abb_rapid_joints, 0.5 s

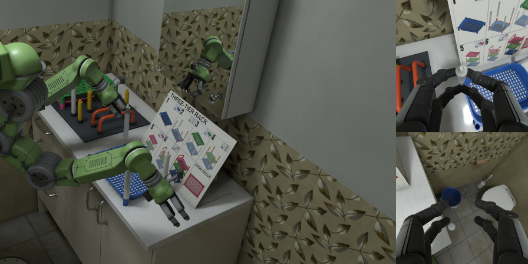R joints 58 -28 67 80 30 -98 95, 345 -617 140, 33 -52 -79, -59 -77 26, 49, tips 19 -32 146, 18 33 147, -18 32 147, -18 -33 147. L joints -32 0 58 69 145 109 -124, 572 -110 196, 51 -31 -80, -52 -85 0, 12, tips 18 13 145, 18 -15 145, -18 -4 146, -18 4 145. Torso joints 748. Base. Camera -521 -1215 1142, 70 47 -54, 62 -77 14
T_ROB_R: MoveAbsJ [57.7,-27.7,67.4,80.2,30.0,-98.3,94.9], vmax, fine, tool0;
T_ROB_R: g_MoveTo 48.7;
T_ROB_R: Set_thumb [18.6,-32.0,146.1];
T_ROB_R: Set_index [18.4,32.6,146.6];
T_ROB_R: Set_middle [-18.4,32.4,146.6];
T_ROB_R: Set_ring [-18.4,-32.6,146.5];
T_ROB_L: MoveAbsJ [-32.2,-0.4,57.5,69.3,144.6,108.6,-124.5], vmax, fine, tool0;
T_ROB_L: g_MoveTo 12.1;
T_ROB_L: Set_thumb [18.1,12.8,144.6];
T_ROB_L: Set_index [18.4,-15.3,145.3];
T_ROB_L: Set_middle [-18.4,-4.5,145.7];
T_ROB_L: Set_ring [-18.4,4.0,145.2];
Set_torso [748.3];
Set_base [0.0,0.0,0.0];

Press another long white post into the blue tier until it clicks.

T_ROB_R: g_MoveTo 49.1;
T_ROB_R: Set_thumb [18.6,-32.2,146.1];
T_ROB_R: Set_index [18.4,32.5,146.7];
T_ROB_R: Set_middle [-18.4,32.3,146.6];
T_ROB_R: Set_ring [-18.4,-32.5,146.5];
T_ROB_L: MoveAbsJ [-32.5,-1.3,55.8,70.1,146.6,105.5,-123.2], vmax, fine, tool0;
T_ROB_L: g_MoveTo 0.0;
T_ROB_L: Set_thumb [18.8,-25.8,115.9];
T_ROB_L: Set_index [18.4,38.6,96.9];
T_ROB_L: Set_middle [-18.4,46.8,90.2];
T_ROB_L: Set_ring [-18.4,-46.4,90.7];
Set_base [-0.1,-0.1,0.0];
